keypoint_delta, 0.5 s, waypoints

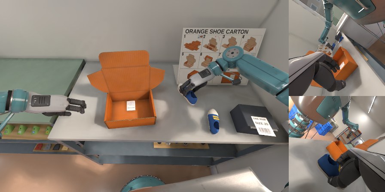R 210 445 368, -25 97 3, -92 -22 -32, 32, tips 15 20 124, 21 65 125, 4 69 125. L -255 380 223, 12 95 30, -97 18 -18, 37, tips 15 -21 124, 21 -72 125, 5 -73 125. Base. Head -10 52. Camera 1331, 0 79 62, 100 0 0

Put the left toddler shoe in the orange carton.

R420458441488497497513503516t501515497i500491497m500495498 L500500500504499502495501500t499499500i500500500m500499500 B500501500 E501500
